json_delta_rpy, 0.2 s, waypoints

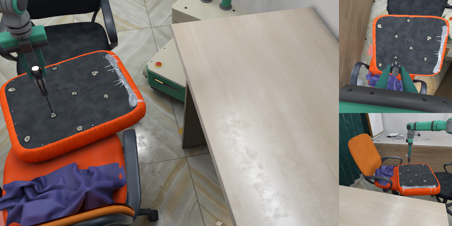R 863 -34 868, 4 0 -100, -82 58 -3, 35. Camera 1284 775 1684, -51 -33 -79, -55 83 1

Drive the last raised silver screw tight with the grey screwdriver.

{"arm": {"position": {"x": -1.2, "y": 0.5, "z": 6.0}, "rotation": {"roll": -1.3, "pitch": 0.4, "yaw": 37.2}, "grip": 0.20}}
